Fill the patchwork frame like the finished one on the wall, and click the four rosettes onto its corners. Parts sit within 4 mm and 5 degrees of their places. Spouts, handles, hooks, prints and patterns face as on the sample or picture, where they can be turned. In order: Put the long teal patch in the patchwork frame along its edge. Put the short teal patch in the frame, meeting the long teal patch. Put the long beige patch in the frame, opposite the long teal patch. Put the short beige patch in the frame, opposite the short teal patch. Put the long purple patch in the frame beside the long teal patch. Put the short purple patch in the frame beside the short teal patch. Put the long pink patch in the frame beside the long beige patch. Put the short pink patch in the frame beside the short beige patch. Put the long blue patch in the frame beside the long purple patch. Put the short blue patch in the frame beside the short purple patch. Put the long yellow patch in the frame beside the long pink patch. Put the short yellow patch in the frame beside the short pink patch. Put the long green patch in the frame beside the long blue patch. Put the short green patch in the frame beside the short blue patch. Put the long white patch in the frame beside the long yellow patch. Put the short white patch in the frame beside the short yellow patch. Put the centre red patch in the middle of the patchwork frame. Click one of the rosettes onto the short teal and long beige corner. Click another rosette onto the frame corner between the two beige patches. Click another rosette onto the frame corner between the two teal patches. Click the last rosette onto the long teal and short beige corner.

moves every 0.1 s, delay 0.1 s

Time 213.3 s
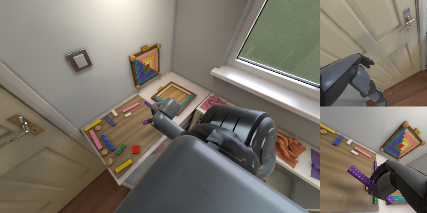C550 R499638353501600500467501594017t517531623i525564624m506564624r487541557e567613268 L340599217501600500576499435096t517513622i529394623m506393625r482393621e420598159 E450551

R505496536500518500500e482510529
R507498537500518499500e480509526
R508500536501518499500e478509523
R509500535501518500500e479507522
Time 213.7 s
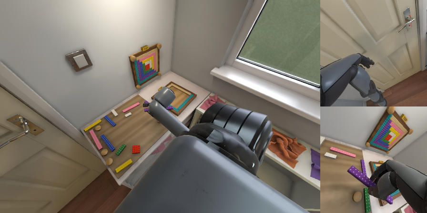C550 R502638369501600499494501600017t517531623i525564624m506564624r486543556e558618280 L339599217501600500576499435096t517513622i529394623m506393625r482393621e420598159 E450551

R511500535501519500500
R514500534500519500500
R515500534500518500500e477503520
R517500533501518499500e478502519
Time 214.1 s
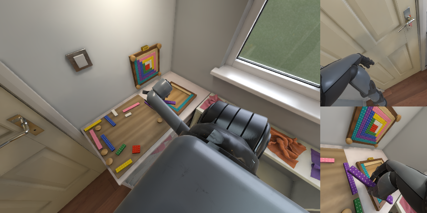C550 R508638382500600499519501598017t517531623i525564624m506564624r486543556e552619287 L340599217501600500576499435096t517513622i529394623m506393625r482393621e420598159 E450551

R518501532501518499500e482500521
R519502531501518500500e486498522
R520502531501518500500e488496523
R520505530500518499500
